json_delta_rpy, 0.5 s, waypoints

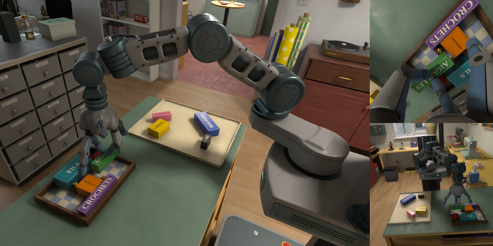R 636 214 103, -2 -1 -100, 100 4 -2, 7, tips 0 -14 156, 97 0 156, 0 13 156, -98 0 156. Base. Camera 229 616 605, 29 -76 -58, -91 -41 8

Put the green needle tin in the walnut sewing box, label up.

{"arm": {"position": {"x": 8.5, "y": 7.6, "z": -1.6}, "rotation": {"roll": 0.0, "pitch": -0.6, "yaw": -0.2}, "grip": 0.00, "thumb": {"thumb_x": 0.0, "thumb_y": 12.8, "thumb_z": -6.9}, "index": {"index_x": 0.0, "index_y": 0.0, "index_z": 0.3}, "middle": {"middle_x": 0.0, "middle_y": -19.6, "middle_z": -12.1}, "ring": {"ring_x": 0.0, "ring_y": 0.0, "ring_z": 0.3}}, "base": {"forward": 0.1, "left": 0.0, "turn_left": 0.0}}
